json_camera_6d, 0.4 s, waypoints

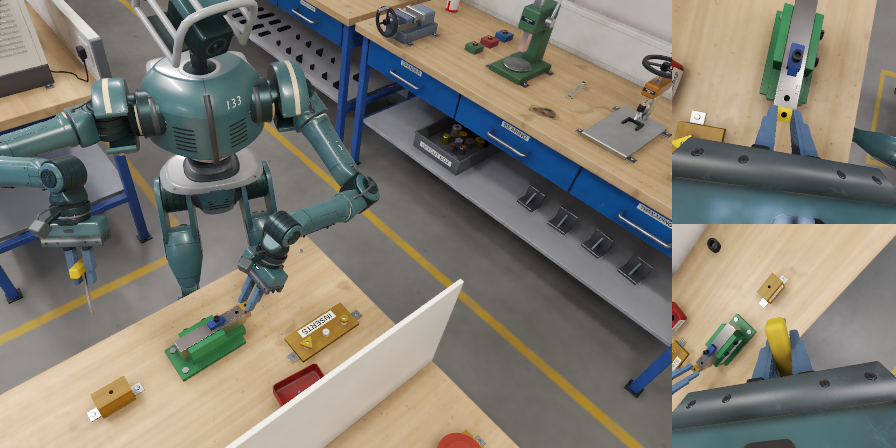R -496 105 985, 2 94 33, -100 4 -5, 16. L -203 178 1143, -44 81 39, -63 -59 50, 18. Base. Camera 1042, 7 -69 -72
{"right": {"position": [-0.496, 0.105, 0.985], "rotation": [0.059, 0.331, -0.942, -0.998, 0.035, -0.050], "gripper": 0.016}, "left": {"position": [-0.203, 0.178, 1.143], "rotation": [-0.637, 0.022, -0.771, -0.632, -0.588, 0.505], "gripper": 0.018}, "base": [0.000, 0.000, 0.000]}

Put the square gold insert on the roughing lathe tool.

{"right": {"position": [-0.496, 0.105, 0.985], "rotation": [0.059, 0.331, -0.942, -0.998, 0.036, -0.050], "gripper": 0.000}, "left": {"position": [-0.204, 0.184, 1.149], "rotation": [-0.636, 0.021, -0.771, -0.632, -0.588, 0.505], "gripper": 0.015}, "base": [0.000, 0.000, 0.000]}
